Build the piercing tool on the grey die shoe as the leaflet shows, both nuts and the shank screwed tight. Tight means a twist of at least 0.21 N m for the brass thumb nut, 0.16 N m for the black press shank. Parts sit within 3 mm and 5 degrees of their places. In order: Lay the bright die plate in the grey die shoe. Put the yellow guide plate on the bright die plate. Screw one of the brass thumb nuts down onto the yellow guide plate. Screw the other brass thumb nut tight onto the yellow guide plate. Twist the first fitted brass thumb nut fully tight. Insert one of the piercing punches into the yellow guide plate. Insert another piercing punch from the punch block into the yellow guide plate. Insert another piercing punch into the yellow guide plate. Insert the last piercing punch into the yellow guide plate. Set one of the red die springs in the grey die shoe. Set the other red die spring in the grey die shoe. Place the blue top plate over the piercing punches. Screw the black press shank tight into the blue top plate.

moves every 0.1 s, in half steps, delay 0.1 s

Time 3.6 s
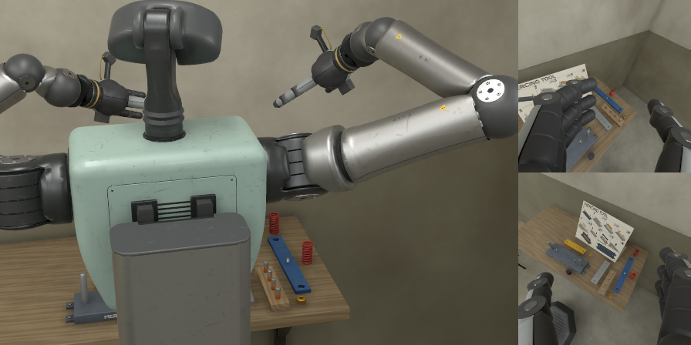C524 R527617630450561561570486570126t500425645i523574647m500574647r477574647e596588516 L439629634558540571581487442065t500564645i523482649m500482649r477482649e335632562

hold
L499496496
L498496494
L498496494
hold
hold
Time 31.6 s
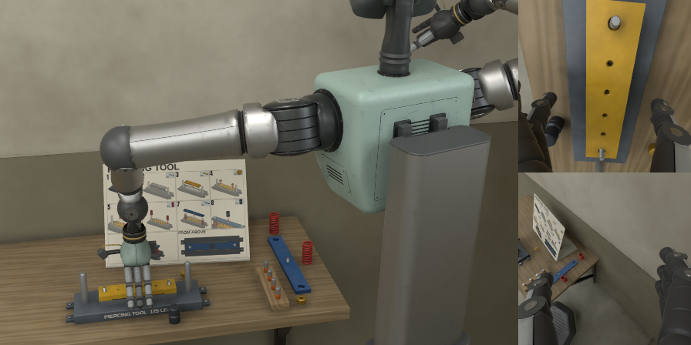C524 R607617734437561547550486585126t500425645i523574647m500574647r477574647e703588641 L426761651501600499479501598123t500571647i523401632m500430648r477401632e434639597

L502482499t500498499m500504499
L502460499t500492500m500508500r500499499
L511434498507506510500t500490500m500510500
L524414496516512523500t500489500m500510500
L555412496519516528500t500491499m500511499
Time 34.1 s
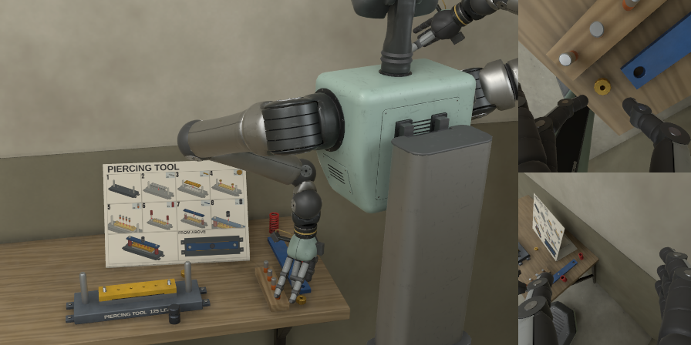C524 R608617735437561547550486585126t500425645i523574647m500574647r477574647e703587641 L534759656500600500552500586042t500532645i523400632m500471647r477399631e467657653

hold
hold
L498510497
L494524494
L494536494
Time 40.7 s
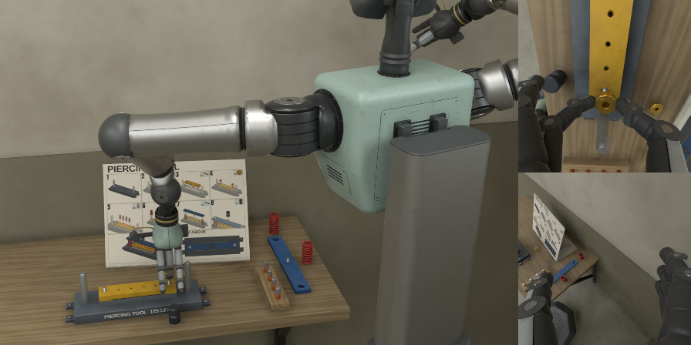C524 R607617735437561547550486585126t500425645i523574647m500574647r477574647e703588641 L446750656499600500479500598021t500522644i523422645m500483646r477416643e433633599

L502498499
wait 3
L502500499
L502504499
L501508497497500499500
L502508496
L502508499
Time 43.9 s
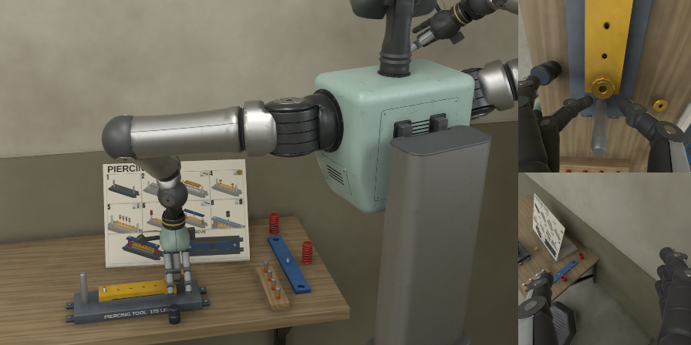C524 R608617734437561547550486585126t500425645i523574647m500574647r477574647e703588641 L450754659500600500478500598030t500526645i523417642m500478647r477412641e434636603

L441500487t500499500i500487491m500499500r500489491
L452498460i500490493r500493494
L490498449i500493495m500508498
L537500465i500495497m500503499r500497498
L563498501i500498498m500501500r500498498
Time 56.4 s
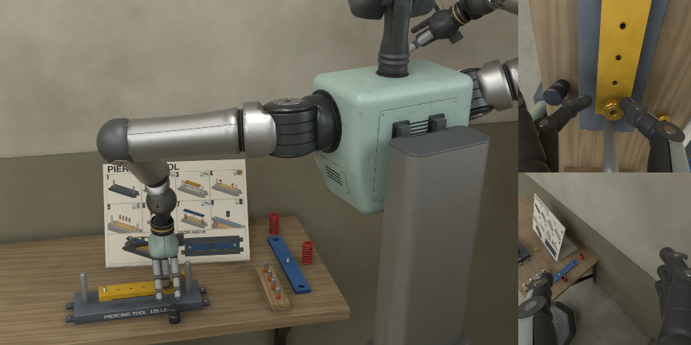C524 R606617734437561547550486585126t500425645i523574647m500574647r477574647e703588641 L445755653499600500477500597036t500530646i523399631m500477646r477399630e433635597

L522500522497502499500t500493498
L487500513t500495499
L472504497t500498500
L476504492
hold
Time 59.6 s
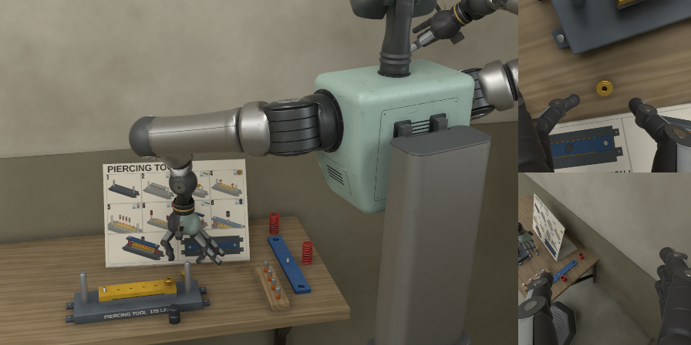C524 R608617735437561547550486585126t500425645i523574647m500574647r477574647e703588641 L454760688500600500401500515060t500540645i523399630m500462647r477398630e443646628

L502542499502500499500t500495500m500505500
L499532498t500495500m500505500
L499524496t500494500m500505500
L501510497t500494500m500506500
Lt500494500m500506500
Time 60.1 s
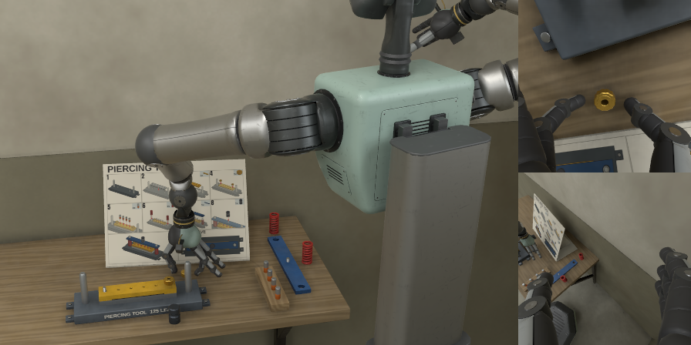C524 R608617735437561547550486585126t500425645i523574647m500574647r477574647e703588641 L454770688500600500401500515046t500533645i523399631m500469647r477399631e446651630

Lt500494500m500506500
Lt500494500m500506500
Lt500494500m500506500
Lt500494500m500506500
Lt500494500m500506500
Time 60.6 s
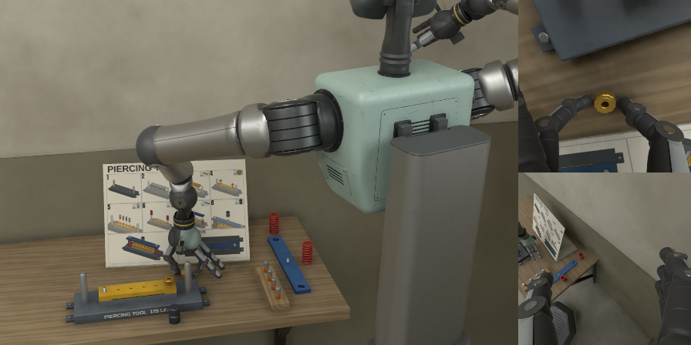C524 R608617735437561547550486585126t500425645i523574647m500574647r477574647e703588641 L454770688500600500401500515030t500525645i523399631m500477647r477399631e446652630

Lt500494500m500506500
L499500498t500496498m500507497
Lt500490496i500501501m500516494r500501501
L501500497t500485493i500504503m500524489r500505504
Lt500484493i500507506m500524489r500507506
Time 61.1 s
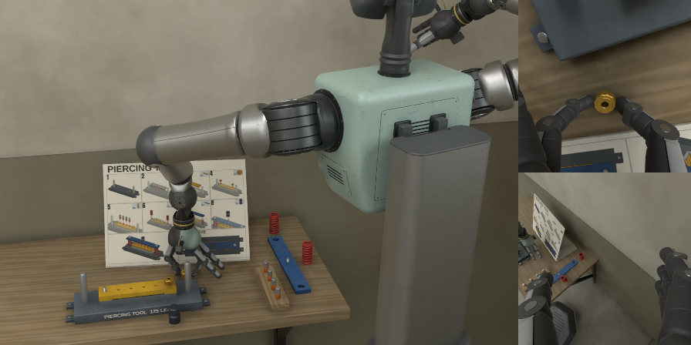C524 R608617735437561547550486585126t500425645i523574647m500574647r477574647e703588641 L454770688500600500401500515023t500522645i523400631m500481647r477399631e446652630

Lt500483494i500507506m500525489r500508506
Lt500484494i500506505r500506505
L499486496500498500500i500505504r500506504
L498466497500496500500i500504503r500506504
L489450491500484500500
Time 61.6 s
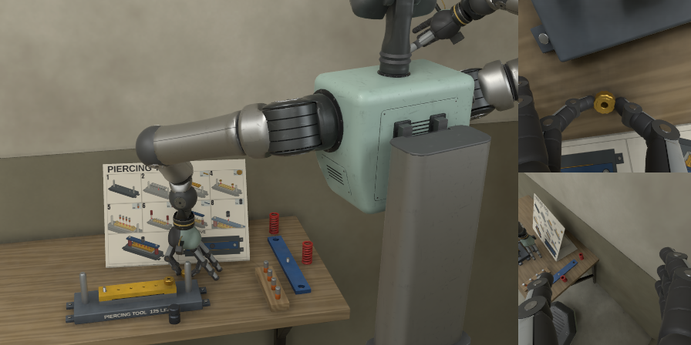C524 R608617735437561547550486585126t500425645i523574647m500574647r477574647e703588641 L454770688500600500401500515021t500520644i523408638m500481646r477409638e446651630

L478446478500462500500r500504503
L466442467500442500500e474472457
L458436463500430500500e474470450
L453436459502424499500r500498499e475472445
L449440452500422500500
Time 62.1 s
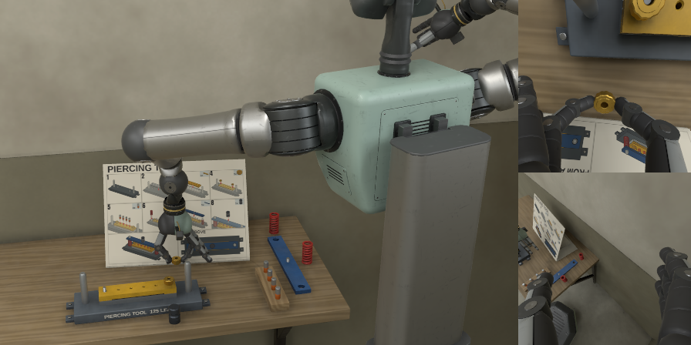C524 R608617735437561547550486585126t500425645i523574647m500574647r477574647e703588641 L447755682500600500403500476021t500520644i523411640m500481646r477414642e440644620

L442450445500422500500
L433466439500422500500
L422480430499422498500
L414490425502422499500
L410498420500422500500
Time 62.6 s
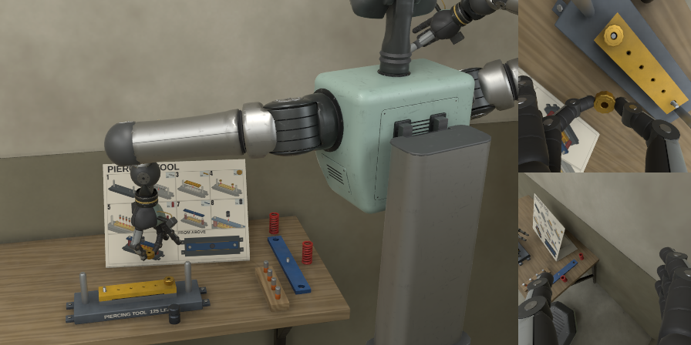C524 R608617735437561547550486585126t500425645i523574647m500574647r477574647e703588641 L429744668500600500444500417021t500520644i523411640m500481646r477413641e434639602

L413502421500424500500
L424506430500430500500
L442514450501440502500
L463522467501454502500e499504496
L482528481500472500500
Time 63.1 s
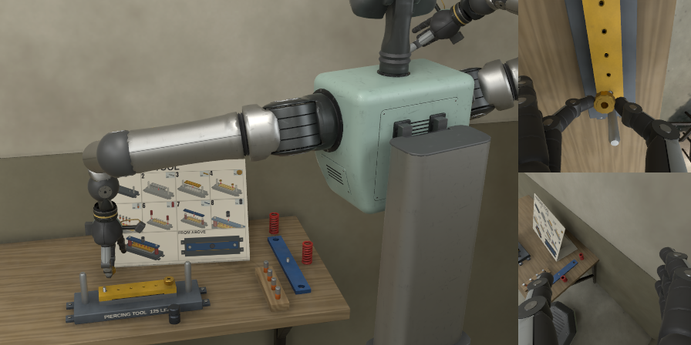C524 R607617734437561547550486585126t500425645i523574647m500574647r477574647e703588641 L408746650500600500508500400021t500520644i523411640m500481646r477413641e434639590

L494524494500488500500
hold
hold
hold
hold
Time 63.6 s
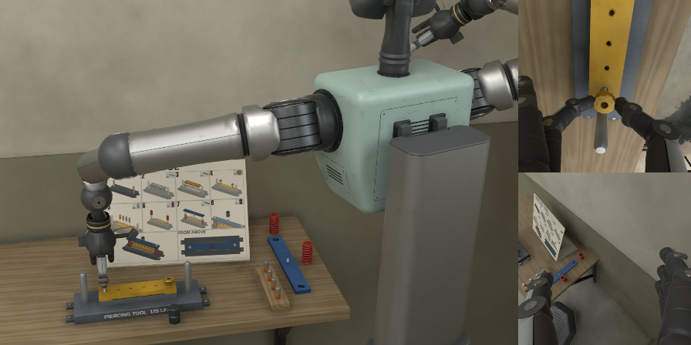C524 R607617735437561547550486585126t500425645i523574647m500574647r477574647e703588641 L405751647500600500522500402021t500520644i523411640m500481646r477413641e434641591

hold
L503498501
hold
hold
L503496498
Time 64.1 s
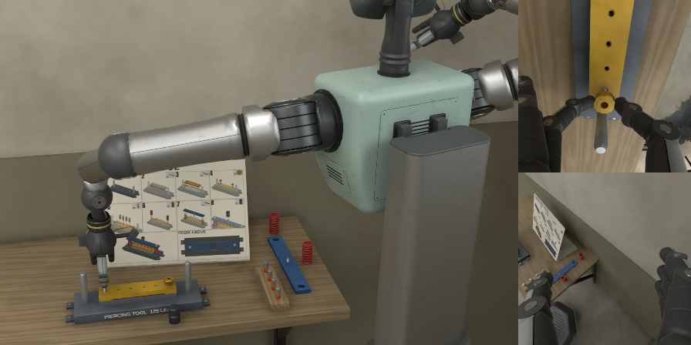C524 R607617735437561547550486585126t500425645i523574647m500574647r477574647e703588641 L405751647500600500522500402021t500520644i523411640m500481646r477413641e434641591

hold
hold
L502500499
L502504499503500501500
L502508499
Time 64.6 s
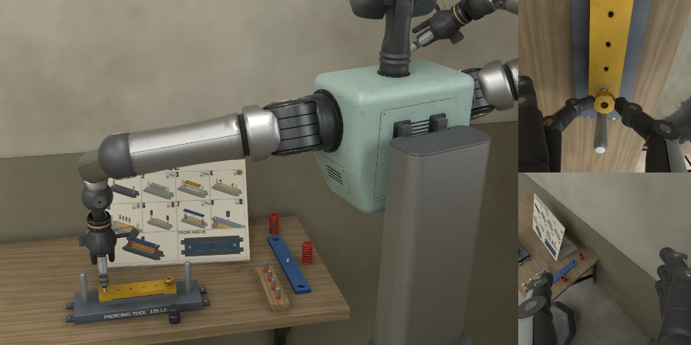C524 R607617735437561547550486585126t500425645i523574647m500574647r477574647e703588641 L405750647500600500521500402021t500520644i523411640m500481646r477413641e434641591

L501508497503500501500
L502508499503500501500
L501506497
L502506499
L502508499
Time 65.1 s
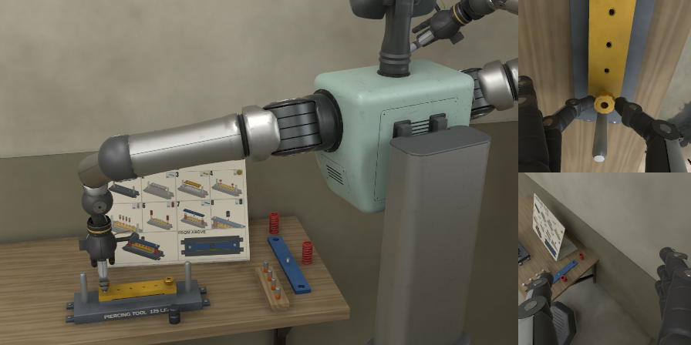C524 R607617735437561547550486585126t500425645i523574647m500574647r477574647e703588641 L405753647500600502522502402021t500520644i523411640m500481646r477413641e434642590

L502508499
L502508499
L502506499
L503502498
L502498499
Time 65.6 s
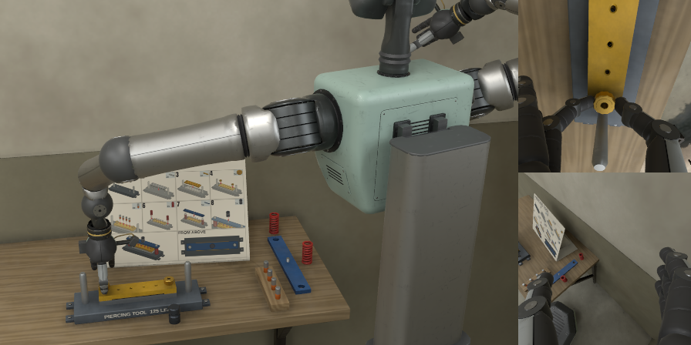C524 R607617735437561547550486585126t500425645i523574647m500574647r477574647e703588641 L405755647500600502522502402021t500520644i523411640m500481646r477413641e434643591

L503498498
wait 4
L503500498t500489497m500519493
Lt500497499m500506498r500499500
Lt500501500m500499500
L503498498
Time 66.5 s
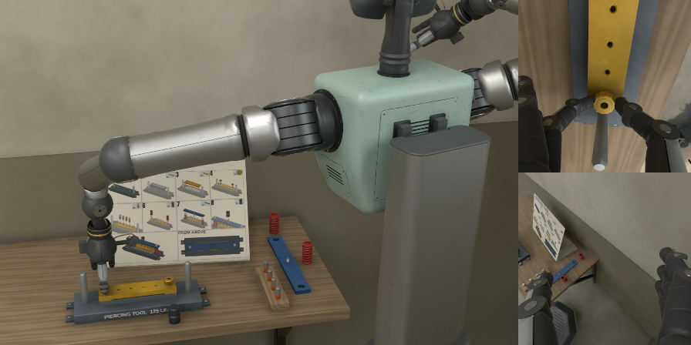C524 R607617735437561547550486585126t500425645i523574647m500574647r477574647e703588641 L405755647500600502522502402022t500520645i523411640m500481647r477413641e434643591

Lt500501500
L499496498t500501500m500500499r500501501
L485492496499502498500t500503500m500498500
L474490491496502498500t500503500
L482492481t500502500m500499500r500501500
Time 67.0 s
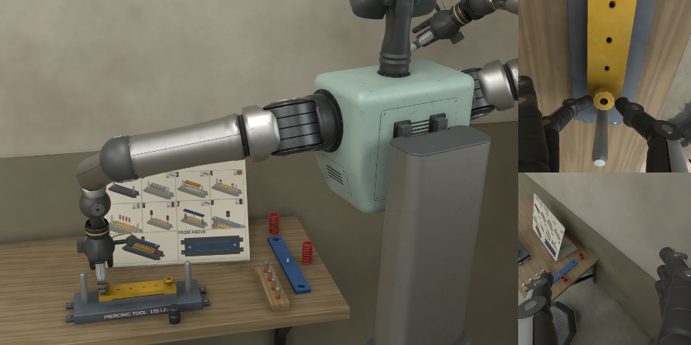C524 R607617735437561547550486585126t500425645i523574647m500574647r477574647e703588641 L403754647500600501521501402028t500523645i523411640m500477647r477413641e434643591

L502498474i500494495r500492495
L535498484t500501500i500491493r500490493
L562498506
L552500535499502498500r500494495
L511498548i500493495m500510498r500495496
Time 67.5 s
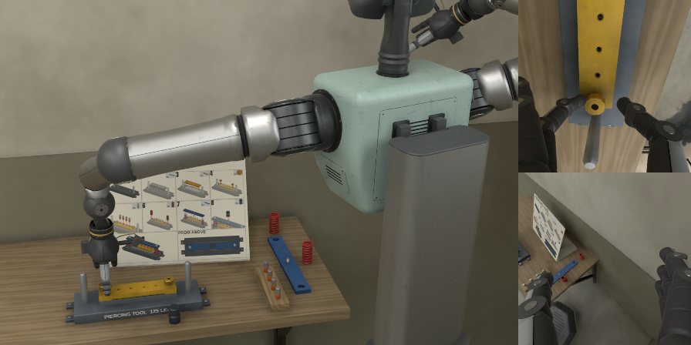C524 R607617734437561547550486585126t500425645i523574647m500574647r477574647e703588641 L409754645501600500521500402035t500525645i523406636m500472647r477405636e434642588

L463498535i500496497m500503499r500494495
L438500498i500496497m500501500r500494495
L452498465i500496497
L493500450t500494499
L539500464r500499499
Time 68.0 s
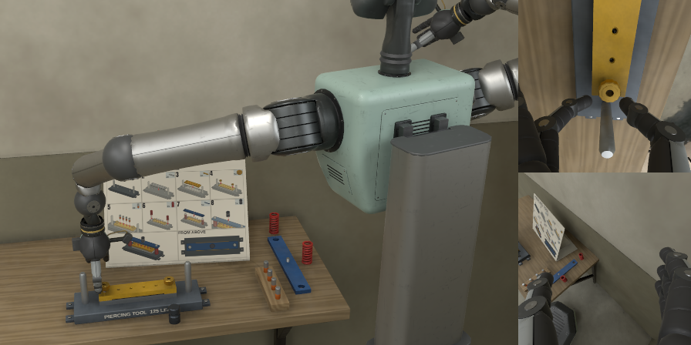C524 R607617735437561547550486585126t500425645i523574647m500574647r477574647e703588642 L401754646501600499520499402032t500527645i523400632m500477647r477399631e435644595

L566496501t500499500i500498498r500499499
L554498534r500499499e499500520
L511498548m500509498
L461496536m500503499
L437500496m500501500
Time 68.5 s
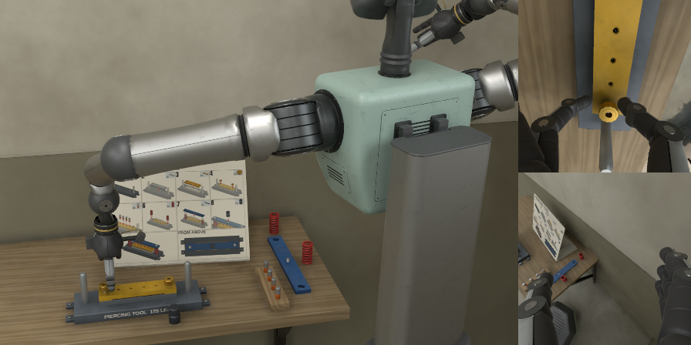C524 R608617734437561547550486585126t500425645i523574647m500574647r477574647e703588641 L408754651501600500520500402031t500526645i523398629m500477647r477398630e434643593

L451498463
L494500448t500493499m500499500
L540500463t500496499
L566496501t500498500
L552498535m500506499
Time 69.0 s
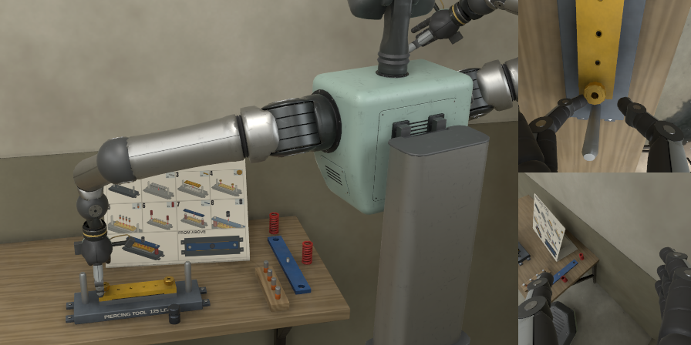C524 R607617734437561547550486585126t500425645i523574647m500574647r477574647e703588641 L405754644501600501521500402039t500525645i523398629m500468648r477398630e434642589

L509498549m500509499
L463498532m500503500
L438500498
L451498463
L491500451t500494498
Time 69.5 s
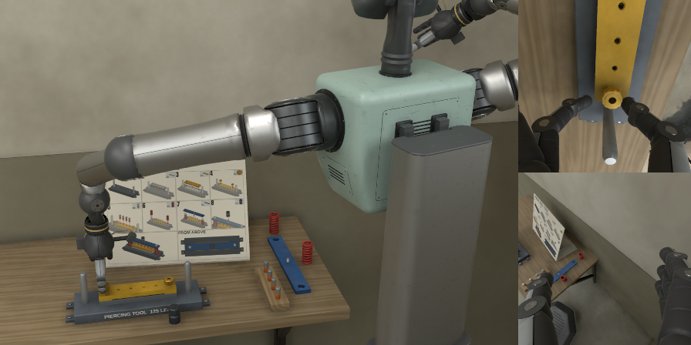C524 R608617735437561547550486585126t500425645i523574647m500574647r477574647e703588642 L402754649501600499521499402035t500529646i523398629m500477647r477398630e435644596

L539500464t500497499e495484457
L566496501
L554498534
L512498550m500509498
L462498533m500503499
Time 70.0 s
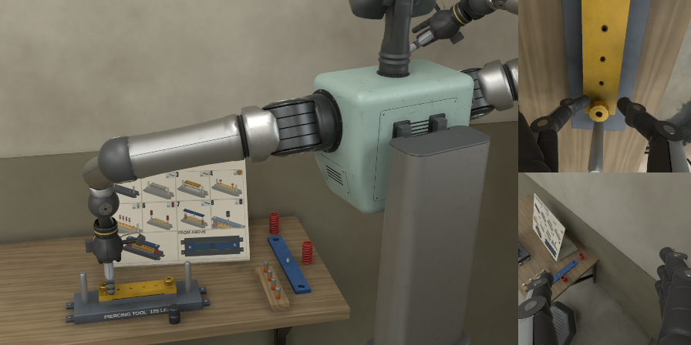C524 R607617734437561547550486585126t500425645i523574647m500574647r477574647e703588641 L410754649501600500520500402032t500525645i523398629m500475647r477398630e434642590

L437500496
L451498463
L491500451
L539500464
L565496500t500499500
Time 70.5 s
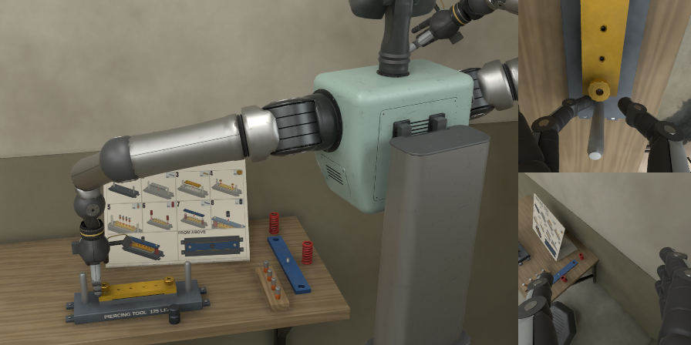C524 R607617735437561547550486585126t500425645i523574647m500574647r477574647e703588642 L402755644501600500521500402032t500526645i523398629m500476647r477398630e435643592

L553498532
L511498548m500509499
L463498532m500503500
L438500498
L452498465m500499500
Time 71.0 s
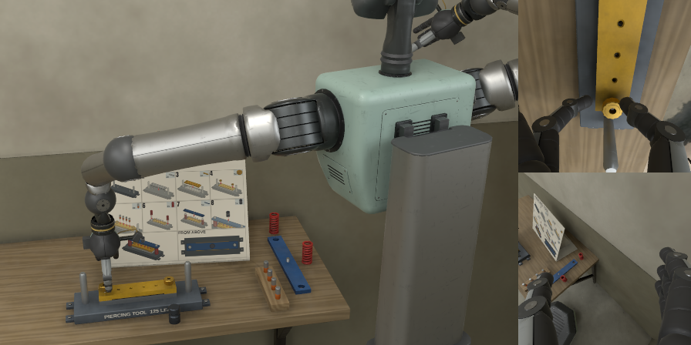C524 R608617735437561547550486585126t500425645i523574647m500574647r477574647e703588641 L405754650501600499520499402035t500530646i523398629m500477647r477398630e435644595

L493500450t500494499
L540500463e497484452
L565496500e497488478
L554498534m500505499
L511498548m500510498
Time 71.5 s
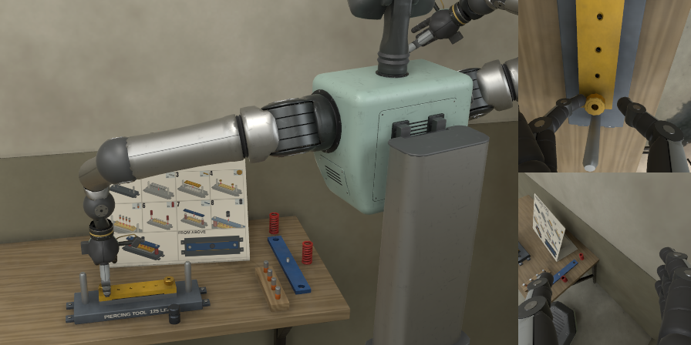C524 R607617734437561547550486585126t500425645i523574647m500574647r477574647e703588641 L409755645501600500520500402036t500525645i523398629m500471648r477398630e434642589

L463498535t500500499m500504499
L436500497t500501500m500501500
L451498463t500498499
L493500450t500494499
L540500466
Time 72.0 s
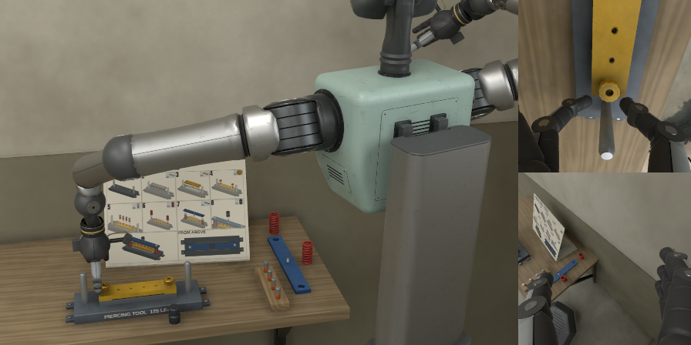C524 R607617735437561547550486585126t500425645i523574647m500574647r477574647e703588642 L401755646501600500520499402033t500527645i523398629m500477647r477398630e435644595

L565496500t500498500
L553498532
L511498548m500509498
L463498535m500504499
L438500501m500501500
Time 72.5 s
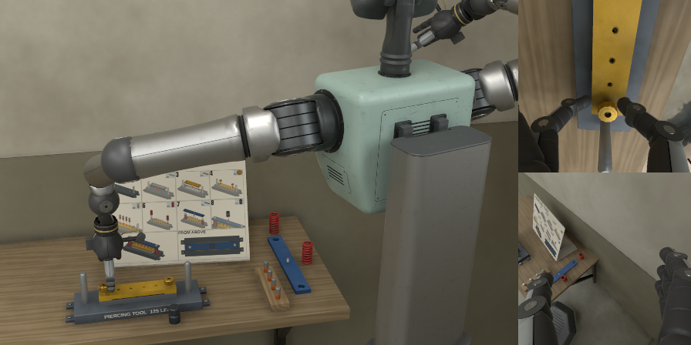C524 R608617734437561547550486585126t500425645i523574647m500574647r477574647e703588641 L408755651501600500520500402031t500525645i523398629m500476647r477398630e435644593

L451498477
L486500476
L503500479t500496499
L505496489
Lt500499500
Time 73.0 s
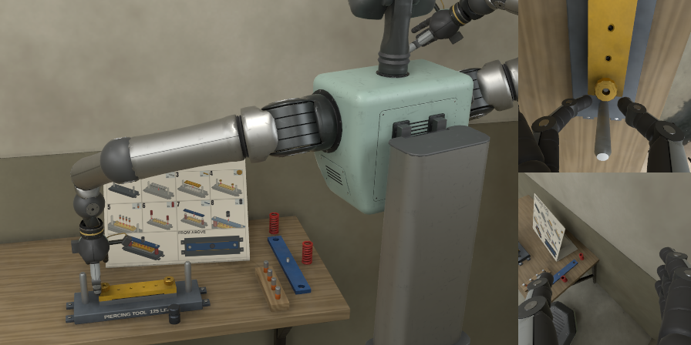C524 R607617734437561547550486585126t500425645i523574647m500574647r477574647e703588641 L401755647501600500520500402031t500525645i523398629m500477647r477398630e435644594

hold
L501498497
L502500484
L508498473
L538496484e498488475
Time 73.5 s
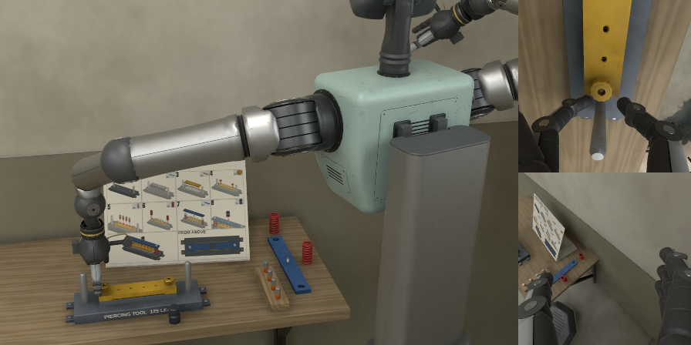C524 R607617735437561547550486585126t500425645i523574647m500574647r477574647e703588641 L402755645501600500520499402030t500525645i523398629m500477647r477398630e435644592

L563496508e498490487
L552500535m500507498
L511500548m500510498
L462498533m500503499
L437498496
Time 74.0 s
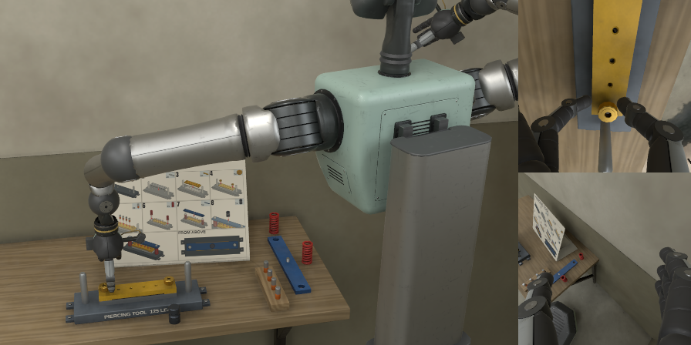C524 R608617734437561547550486585126t500425645i523574647m500574647r477574647e703588641 L409755651501600500520500402030t500525645i523398629m500477646r477398630e435643593

L451498463t500498499m500499500
L493500450t500494498
L539500464t500497499
L565496500t500499500
L554498534
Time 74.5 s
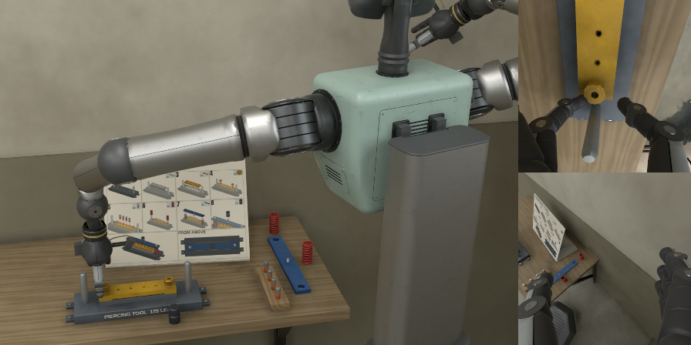C524 R607617734437561547550486585126t500425645i523574647m500574647r477574647e703588641 L405755644501600501521500402039t500525645i523398629m500468648r477398630e434643589

L512498550m500510498
L463498535m500504499
L437500499m500501500
L450498461
L493500450t500493499e495484457
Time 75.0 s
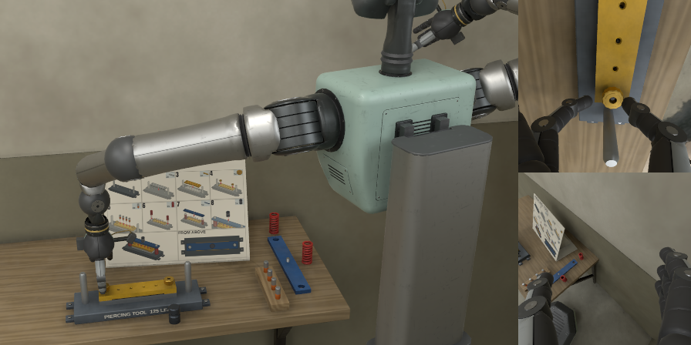C524 R608617735437561547550486585126t500425645i523574647m500574647r477574647e703588642 L402755649501600500521499402035t500530646i523398629m500477646r477398630e435645596

L540500463e497482452
L565496500t500499499
L551498533
L511498548m500510498
L463498535m500503499
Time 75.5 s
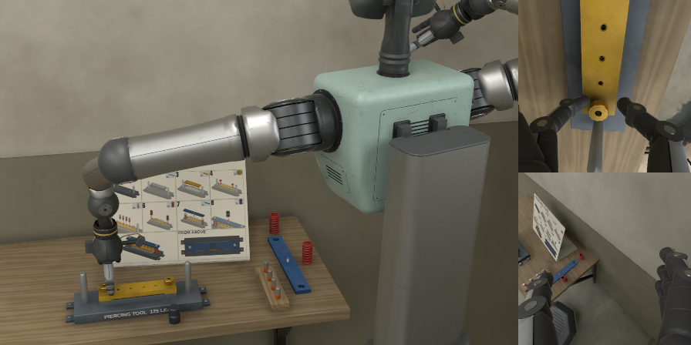C524 R607617734437561547550486585126t500425645i523574647m500574647r477574647e703588641 L410755648501600500520500402032t500525644i523398629m500475647r477398630e434643590

L438500498t500500501m500501500
L451498463t500497500
L492500448t500493500
L539500464t500497499
L566496501t500499500
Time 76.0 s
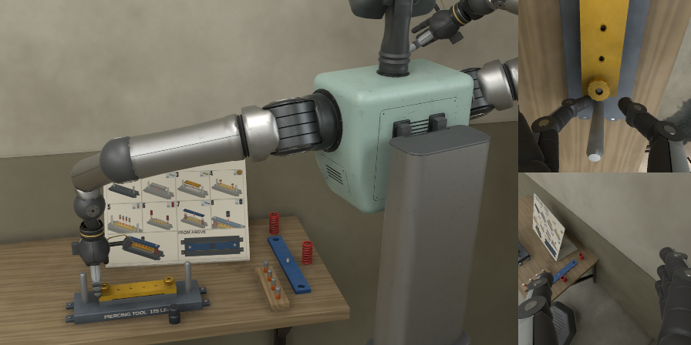C524 R607617735437561547550486585126t500425645i523574647m500574647r477574647e703588642 L402755644501600500520500402033t500526645i523398629m500475647r477398630e435644592

L555498535
L511498548m500509498
L462498533m500503499
L436500497m500501500
L451498463e497490492
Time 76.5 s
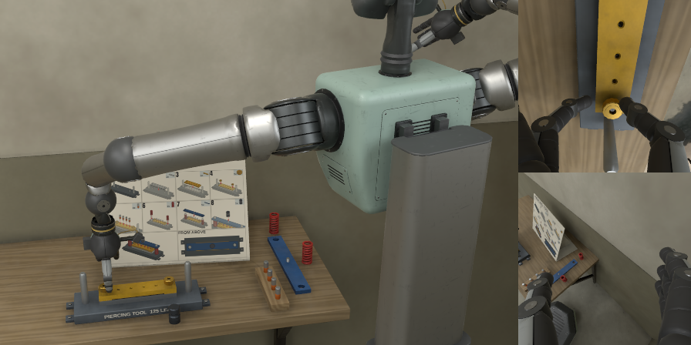C524 R608617735437561547550486585126t500425645i523574647m500574647r477574647e703588642 L405755650501600499520499402036t500530646i523398629m500477646r477398630e435645595

L495500450t500494498
L539498464t500497499
L565496500
L554498534
L512498550m500509498
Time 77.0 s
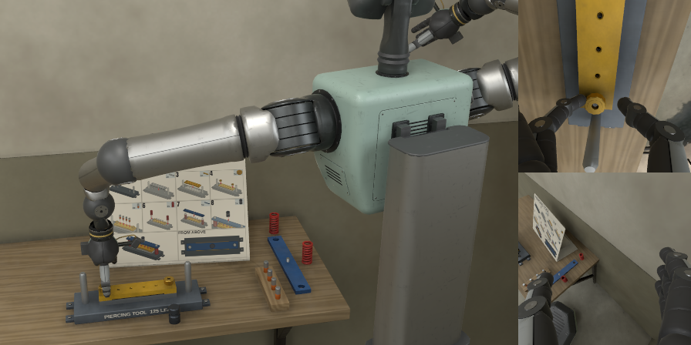C524 R607617734437561547550486585126t500425645i523574647m500574647r477574647e703588641 L409755645501600500520500402036t500525645i523398629m500472648r477398630e434643589

L463498535m500503499
L437500496
L451498463
L493500450t500494499
L539500464m500499500
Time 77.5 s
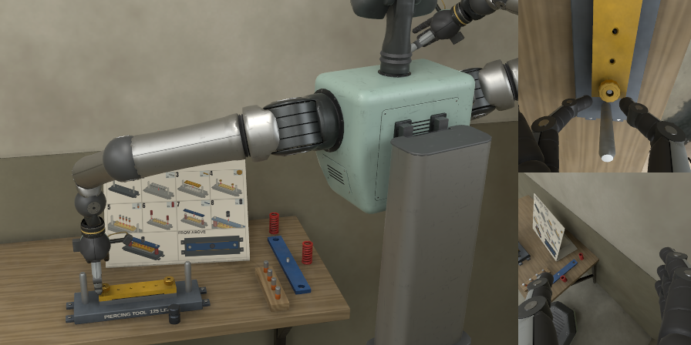C524 R607617735437561547550486585126t500425645i523574647m500574647r477574647e703588642 L401755647501600500520499402032t500527645i523398629m500477646r477398630e435644595

L565496500t500499500
L554498534m500505499
L511498548m500509499e500506553
L465498533m500504500
L436500497m500501500
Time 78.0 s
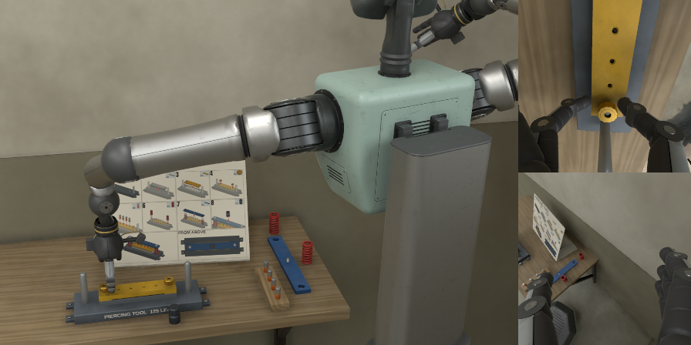C524 R608617734437561547550486585126t500425645i523574647m500574647r477574647e703588641 L408755651501600500520500402031t500526645i523398629m500477647r477398630e435644593

L450500461
L490498449t500493499
L539500464t500496499
L563496501t500498500
L551498533
